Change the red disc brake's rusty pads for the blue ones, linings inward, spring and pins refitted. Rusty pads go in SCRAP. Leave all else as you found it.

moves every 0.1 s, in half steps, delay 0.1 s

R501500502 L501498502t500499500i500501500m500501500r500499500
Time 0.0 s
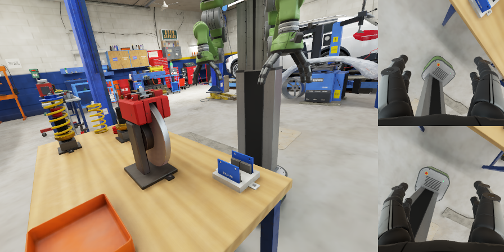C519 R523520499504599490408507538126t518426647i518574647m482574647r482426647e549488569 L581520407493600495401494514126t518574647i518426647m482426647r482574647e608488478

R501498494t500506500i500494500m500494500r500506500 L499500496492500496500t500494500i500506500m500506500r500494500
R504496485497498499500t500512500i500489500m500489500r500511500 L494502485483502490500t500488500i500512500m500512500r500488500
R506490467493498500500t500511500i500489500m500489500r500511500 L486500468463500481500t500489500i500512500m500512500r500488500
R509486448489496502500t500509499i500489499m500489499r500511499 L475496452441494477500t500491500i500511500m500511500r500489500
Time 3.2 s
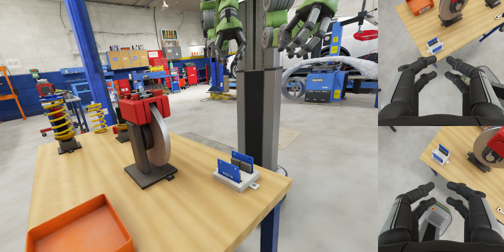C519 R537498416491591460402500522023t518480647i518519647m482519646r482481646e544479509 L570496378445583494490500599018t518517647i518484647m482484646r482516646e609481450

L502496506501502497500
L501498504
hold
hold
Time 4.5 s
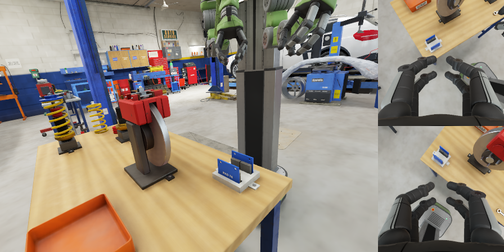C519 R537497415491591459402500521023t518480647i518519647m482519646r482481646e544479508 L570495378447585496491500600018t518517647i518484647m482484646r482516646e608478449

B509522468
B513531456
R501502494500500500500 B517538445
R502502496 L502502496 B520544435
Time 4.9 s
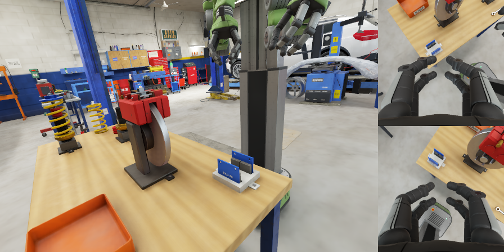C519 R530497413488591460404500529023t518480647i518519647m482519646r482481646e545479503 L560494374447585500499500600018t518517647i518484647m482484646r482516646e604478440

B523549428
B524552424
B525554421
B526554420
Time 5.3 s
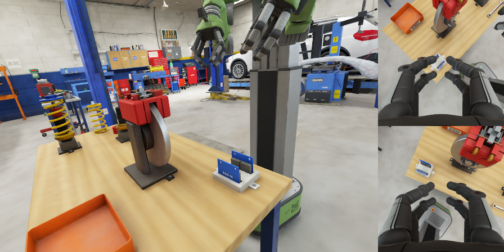C519 R510497406479591464413500550023t518480647i518519647m482519646r482481646e545479490 L530495360448585512522499598018t518517647i518484647m482484646r482516646e586478413

B525553421
B524550426
B521546431
B519541440
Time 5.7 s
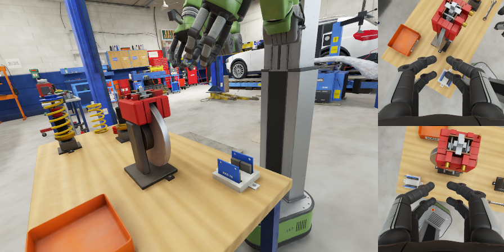C519 R489497404471591469427500568023t518480647i518519647m482519646r482481646e542479479 L498495355452585524543499590018t518517647i518484647m482484646r482516646e565478395

B515535448
B512528460
B508519472
B504509486
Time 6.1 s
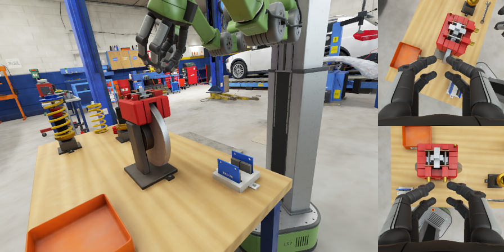C519 R477497405468591473436500577023t518480647i518519647m482519646r482481646e540479475 L480495356456585529555499584018t518517647i518484647m482484646r482516646e554478389

hold
hold
hold
hold
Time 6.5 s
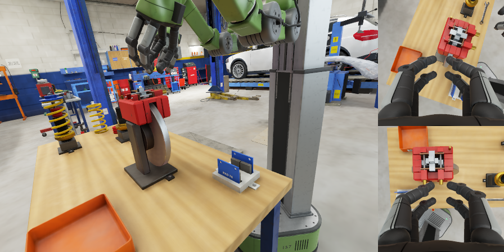C519 R475497407467591474438500579023t518480647i518519647m482519646r482481646e539479474 L477495357457585530557500582018t518517647i518484647m482484646r482516646e552478387

hold
hold
hold
hold
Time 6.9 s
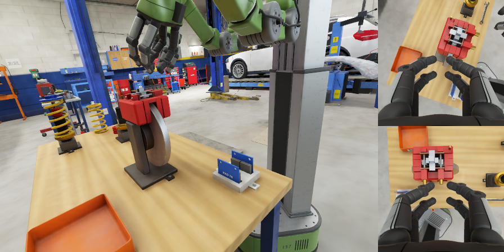C519 R475497406467591474438500579023t518480647i518519647m482519646r482481646e539479473 L477495357457585530557499582018t518517647i518484647m482484646r482516646e551478387

hold
hold
R497520499
R492542496
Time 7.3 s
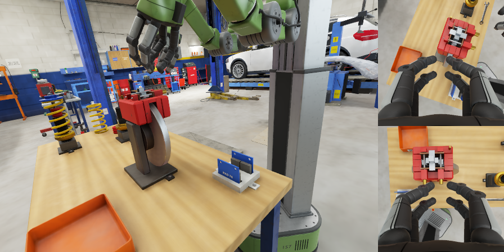C519 R475497406467591474438500579023t518480647i518519647m482519646r482481646e539479473 L477495357456585530557500582018t518517647i518484647m482484646r482516646e552478387

R488560493
R488562493
R492556496
R496544498
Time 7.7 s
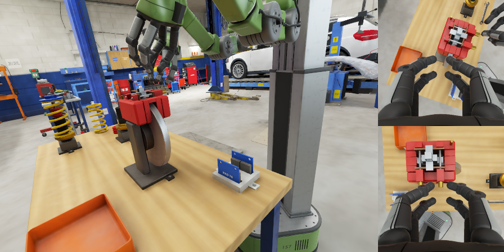C519 R472508405467591474438500579023t518480647i518519647m482519646r482481646e539484474 L477495357457585530557499582018t518517647i518484647m482484646r482516646e551478387

R498534501
R499528503498500501500
R501516502
hold
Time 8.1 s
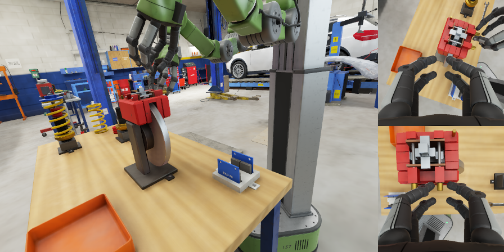C519 R471516404467591474438500579023t518480647i518519647m482519646r482481646e540488475 L477495357456585530557500582018t518517647i518484647m482484646r482516646e551478387

hold
hold
Rt500505500i500496500m500496500r500504500
hold
Rt500505500
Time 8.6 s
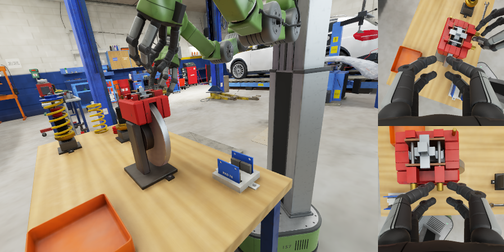C519 R471517404466590473438500579022t518481647i518519646m482518646r482482646e540488475 L477495357456585530557500582018t518517647i518484647m482484646r482516646e551478387

Rt500505500i500496500m500496500r500504500
Rt500505500i500496500m500496500r500504500
Rt500505500i500496500m500496500r500504500
Rt500499499i500496500m500496500r500504500
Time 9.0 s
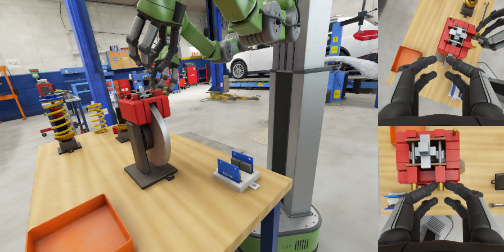C519 R472517404467590473438500578012t518486647i518514646m482514646r482486646e540488475 L477495357456585530557500582018t518517647i518484647m482484646r482516646e551478387

Rt500499499i500501500m500496500r500504500
Ri500501500m500496501r500504501
Rm500496500r500504500
Rt500499500m500495500r500505500
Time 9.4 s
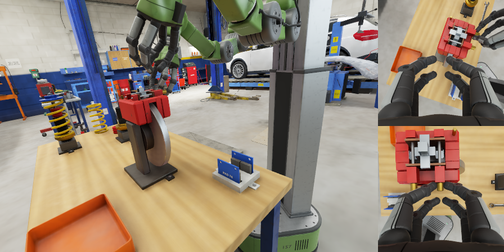C519 R471517404467590473438500579011t518485646i518513646m482509647r482491647e540488475 L477495357457585530557500582018t518517647i518484647m482484646r482516646e551478387

Rt500506497i500490496m500490495r500510495
Rt500520490i500471484m500472482r500528482
Rt500532481i500458470m500459466r500541466
Rt500533479i500456466m500457462r500543462
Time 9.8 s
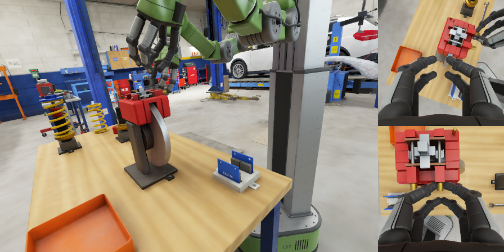C519 R471517404467590473438500579008t518487645i518511645m482505646r482495646e540488475 L477495357456585530557500582018t518517647i518484647m482484646r482516646e551478387

Rm500458463r500542463
Rt500529482i500459470m500460468r500540468
Rt500524487i500465478m500467476r500533476
Rt500518492i500473485m500474484r500526484
R508498509t500513494i500479489m500480488r500520488
R521496517t500514494
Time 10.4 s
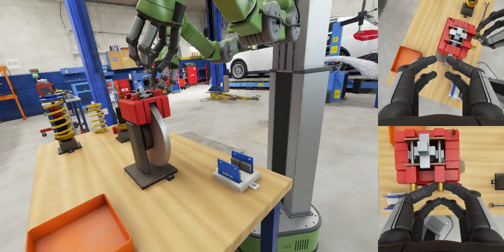C519 R471517404467591474438500579006t518488645i518510645m482505645r482495645e540488475 L477495357456585530557500582018t518517647i518484647m482484646r482516646e551478387

R536494529t500517492i500476488m500477486r500523486
R547494538t500521490i500472484m500472482r500528482
R554494541t500524487i500467480m500468478r500532478
R555494542t499527484i500463475m500464473r500536473
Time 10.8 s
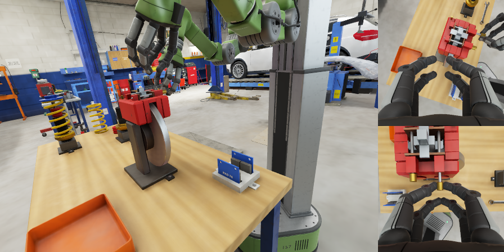C519 R476517408467590474438500579006t519488646i518510645m482505645r482495645e544491479 L476495356457585531557499582018t518517647i518484647m482484646r482516646e552478387

R551496540t499529482i500459471m500461469r500539469
R542496534t499532479i500457466m500458464r500542464
R530488523t500516492i500478487m500475485r500525485
Rt501493503i500508504m500506501r500494501
